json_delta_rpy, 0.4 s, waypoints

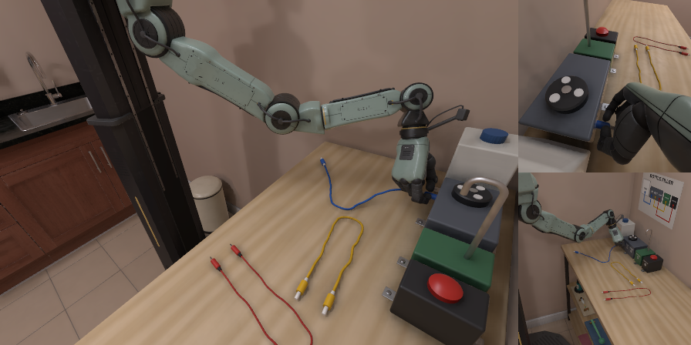R 822 -26 51, 51 6 -86, -48 -81 -34, 2, tips 19 41 128, 25 71 131, 8 55 76, -14 52 67. Base. Camera 580 -653 520, -30 77 -56, 95 30 -9

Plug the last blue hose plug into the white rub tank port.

{"arm": {"position": {"x": -28.3, "y": 7.6, "z": 17.6}, "rotation": {"roll": -1.2, "pitch": 0.4, "yaw": 9.4}, "grip": 0.06, "thumb": {"thumb_x": 1.5, "thumb_y": -3.1, "thumb_z": -0.3}, "index": {"index_x": -1.1, "index_y": 3.6, "index_z": -0.4}, "middle": {"middle_x": 0.0, "middle_y": -0.7, "middle_z": 7.4}, "ring": {"ring_x": 0.0, "ring_y": -1.7, "ring_z": 6.4}}, "base": {"forward": -0.1, "left": 0.0, "turn_left": 0.0}}
